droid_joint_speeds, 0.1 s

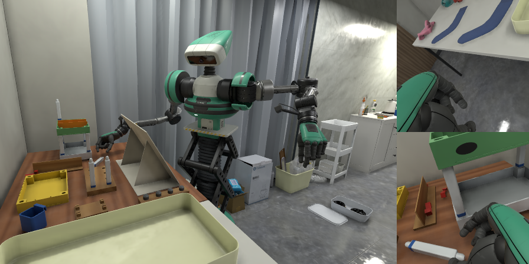R joints -34 22 34 117 -141 32 -121, 383 -475 52, 65 37 -67, 50 -87 1, 22, tips 15 21 124, 15 73 125, 6 44 74, -10 40 66, -21 40 60. L joints 82 121 -84 123 74 -49 34, 341 534 206, 0 -1 -100, -91 -40 0, 11, tips 15 -28 124, 16 -65 125, 6 -43 74, -10 -41 66, -21 -39 60. Torso joints 274. Base. Camera 1141 546 479, -85 -46 -25, -49 87 4

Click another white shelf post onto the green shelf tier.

[0.19, -0.04, -0.20, -0.22, -0.10, -0.14, -0.02, 0.78, 0.000, 0.000, 0.000, 0.000, 0.000, 0.000, 0.000, 0.000, 0.000, 0.000, 0.000, 0.000, 0.000, 0.000, 0.000, 0.00, -0.01, 0.00, -0.01, 0.00, 0.00, 0.00, 0.88, 0.000, 0.000, 0.000, 0.000, 0.000, 0.000, 0.000, 0.000, 0.000, 0.000, 0.000, 0.000, 0.000, 0.000, 0.000, 0.000, 0.000, 0.000, 0.00]
